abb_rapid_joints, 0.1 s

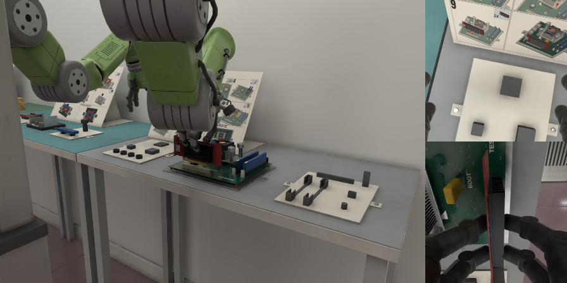R joints -25 -10 38 85 142 135 -21, 422 24 969, 0 24 -97, -100 -1 0, 7, tips 18 -11 145, 18 12 145, -18 12 145, -18 -12 145. L joints 17 -4 36 86 145 114 -134, 565 335 1020, 42 8 -90, 18 -98 0, 126, tips 19 74 146, 18 -74 146, -18 -74 146, -18 74 146. Torso joints 840. Base. Camera -232 -488 1192, 79 56 -25, 58 -82 1
T_ROB_R: MoveAbsJ [-25.4,-10.1,37.7,85.3,142.2,135.4,-21.4], vmax, fine, tool0;
T_ROB_R: g_MoveTo 7.2;
T_ROB_R: Set_thumb [18.4,-11.4,145.5];
T_ROB_R: Set_index [18.4,11.8,145.3];
T_ROB_R: Set_middle [-18.4,11.8,145.1];
T_ROB_R: Set_ring [-18.4,-11.5,145.0];
T_ROB_L: MoveAbsJ [17.3,-3.8,36.2,85.9,145.4,113.9,-133.7], vmax, fine, tool0;
T_ROB_L: g_MoveTo 126.1;
T_ROB_L: Set_thumb [18.8,73.8,146.3];
T_ROB_L: Set_index [18.4,-74.4,146.2];
T_ROB_L: Set_middle [-18.4,-74.4,146.3];
T_ROB_L: Set_ring [-18.4,73.8,146.4];
Set_torso [839.8];
Set_base [0.0,0.0,0.0];

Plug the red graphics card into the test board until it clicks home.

T_ROB_R: MoveAbsJ [-25.3,-9.8,37.3,85.1,142.6,134.7,-21.1], vmax, fine, tool0;
T_ROB_R: g_MoveTo 0.0;
T_ROB_R: Set_thumb [18.4,28.7,114.9];
T_ROB_R: Set_index [18.4,-40.2,96.3];
T_ROB_R: Set_middle [-18.4,-38.2,101.1];
T_ROB_R: Set_ring [-18.4,37.5,103.0];
T_ROB_L: Set_thumb [18.8,74.0,146.6];
T_ROB_L: Set_index [18.4,-74.3,146.1];
T_ROB_L: Set_middle [-18.4,-74.2,146.1];
T_ROB_L: Set_ring [-18.4,74.0,146.4];
